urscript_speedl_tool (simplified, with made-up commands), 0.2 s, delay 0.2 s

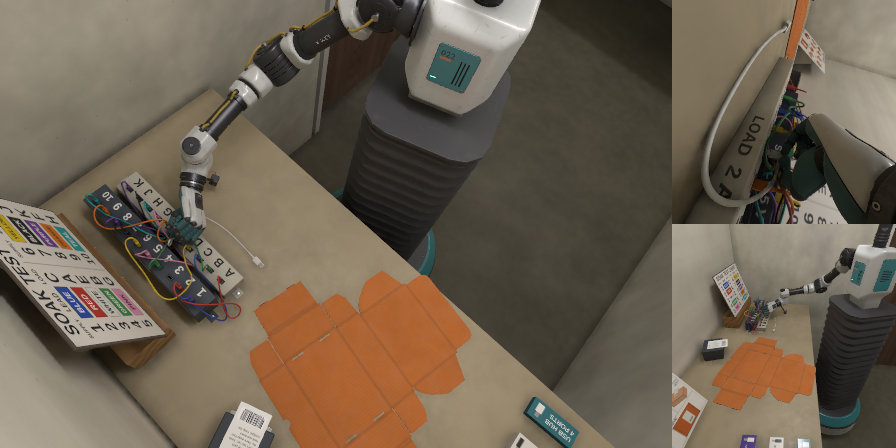R -292 1158 445, -65 40 -65, 67 -9 -74, 0, tips 15 39 106, 19 52 108, 7 44 68, -10 41 61, -21 40 55. Base. Camera 2041, 10 91 40, 99 -11 0

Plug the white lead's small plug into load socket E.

speedl(in_tool([-0.046, -0.039, -0.089, 0.02, 0.34, -0.07]), a=5)
rq_move(255)
set_thumb([0.000, 0.000, 0.000])
set_index([0.000, 0.000, 0.000])
set_middle([0.000, 0.000, -0.006])
set_ring([0.000, 0.000, -0.005])
set_little([0.000, 0.000, 0.000])
set_base([0.000, 0.000, 0.00])
